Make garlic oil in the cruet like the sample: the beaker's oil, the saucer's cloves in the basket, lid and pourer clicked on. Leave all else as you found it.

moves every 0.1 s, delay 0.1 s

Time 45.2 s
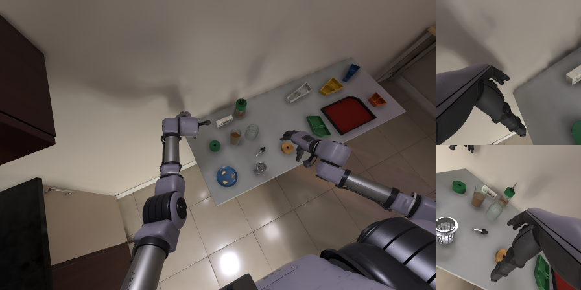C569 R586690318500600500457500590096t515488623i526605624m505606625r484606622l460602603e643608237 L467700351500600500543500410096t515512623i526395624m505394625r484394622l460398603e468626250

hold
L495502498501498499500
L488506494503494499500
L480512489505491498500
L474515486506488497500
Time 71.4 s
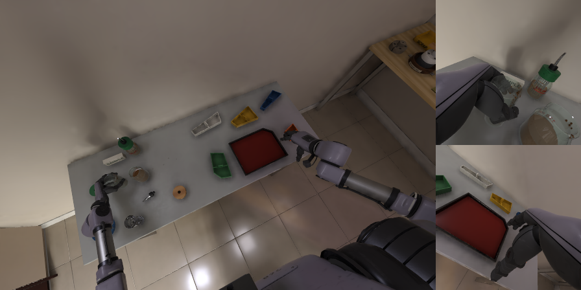C569 R580689320500600500456500590096t515488623i526605624m505606625r484606622l460602603e638607240 L379709287538560570588501452034t515480623i522435624m505428625r487423621l467429609e432650184

Lt501487498i499507499m500504499r500502500l500501500
Lt500501500i500500501m500499500r500499500l500499500
Li500499500
Lm500499500r500499500l500499500
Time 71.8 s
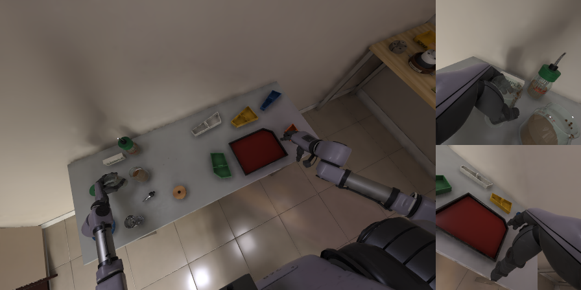C569 R580689320500600500456500590096t515488623i526605624m505606625r484606622l460602603e638607240 L379709287538560570588500452039t515484624i522433625m505426625r486422621l467429609e432650184

Lt500499500i500500499m500499500r500499500l500499500
Lt500501500i500498500m500498500r500497500l499497500
Lt500504500i501492500m500494500r499494500l498492500
Lt500509500i502483500m500491500r499491500l498492500
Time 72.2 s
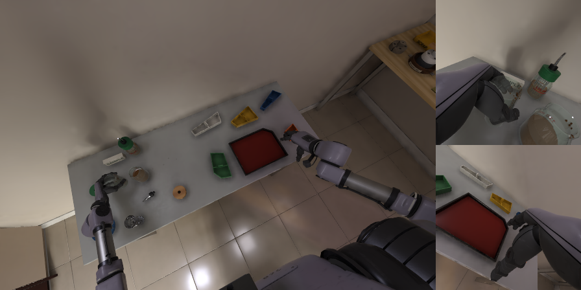C569 R580689320500600500456500590096t515488623i526605624m505606625r484606622l460602603e638607240 L379709287538560570588501452043t515485624i522431625m505424625r486419622l466425609e432650184

Lt500511501i502483501m500489500r499489500l498489500
Lt500511501i501485501m500489500r499489500l498489500
Li501492500
Lt500502500r500497500
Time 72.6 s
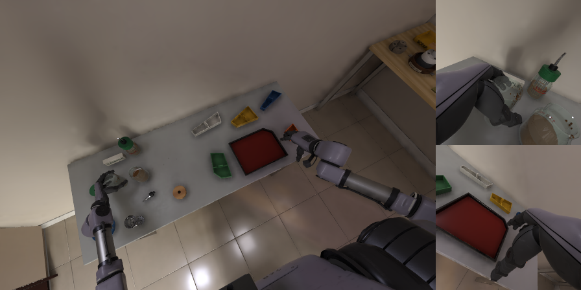C569 R580689320500600500456500590096t515488623i526605624m505606625r484606622l460602603e638607240 L379709287538560570588501452071t515497625i524412626m505411625r485406622l463411609e432650184

Lr500501500l500499500
Lt500501500i500498500m500498500r500501500l500498499
L496498494i500497500
L492495486l500498499
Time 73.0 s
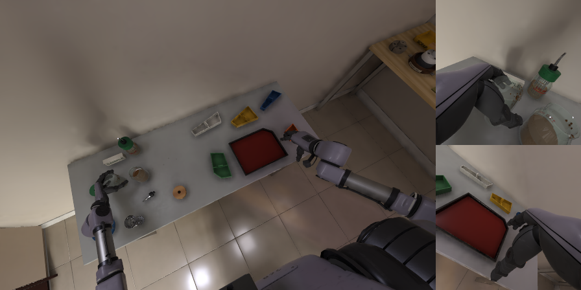C569 R580689320500600500456500590096t515488623i526605624m505606625r484606622l460602603e638607240 L378708286538560570588501452075t515498625i525409625m505409625r485406622l463411609e431650183

L487492477i500499500r500501500
L484489471
L482486469
L482486469
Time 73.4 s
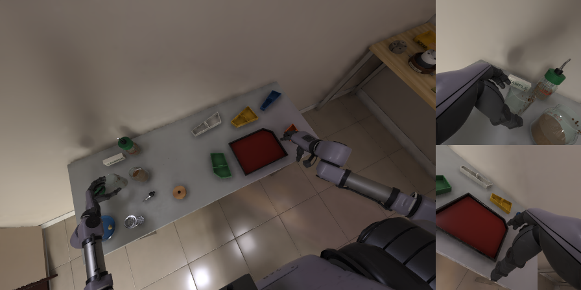C569 R580689320500600500456500590096t515488623i526605624m505606625r484606622l460602603e638607240 L372704275538560570588501452076t515499625i525408625m505408625r485407622l463412609e426646172

L485488474
L489491482
L494495490
hold
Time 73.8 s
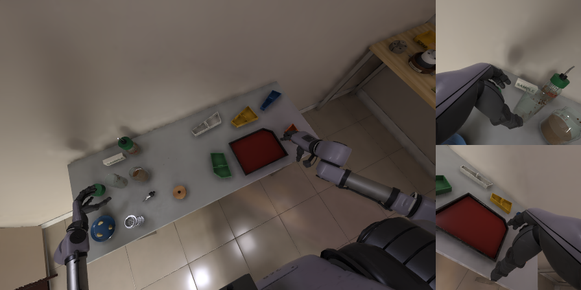C569 R580689320500600500456500590096t515488623i526605624m505606625r484606622l460602603e638607240 L367700266538560570588501452076t515499625i525408625m505408625r485407622l463412609e420642163

hold
hold
hold
Lt500501500i500498500m500503499r500501500
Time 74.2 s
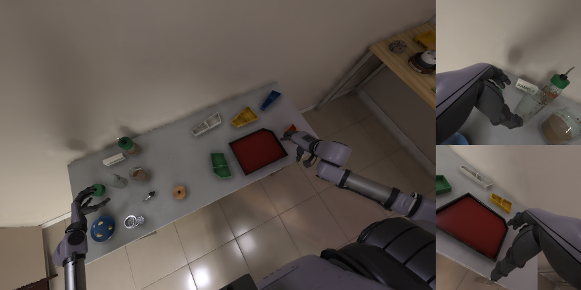C569 R580689320500600500456500590096t515488623i526605624m505606625r484606622l460602603e638607240 L367700266538560570588501452076t515499625i525408625m505408625r485407622l463412609e420641163

Lt500504500i500495501m500521493r501511500l500501500
Lt500509499i501490500m500539477r503537486l505525500
Lt500511499i501490499m500542462r504550461l510548482
Lt501509499i501493499m500528460r502538451l509547458
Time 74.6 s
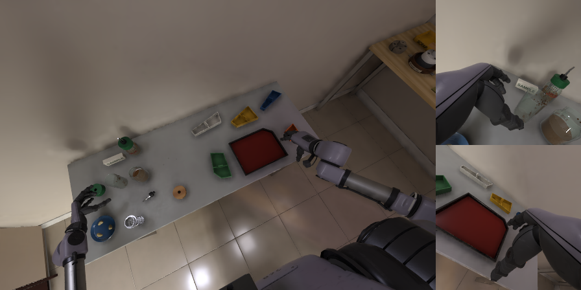C569 R580689320500600500456500590096t515488623i526605624m505606625r484606622l460602603e638607240 L367700266538560570588501452070t515507624i526398625m505445604r488443608l469438609e420642163

Lt500505499r501517459l504526453
hold
Lt500501500m500501494r500500493l499498487
Lm500500496r500500497l500499495
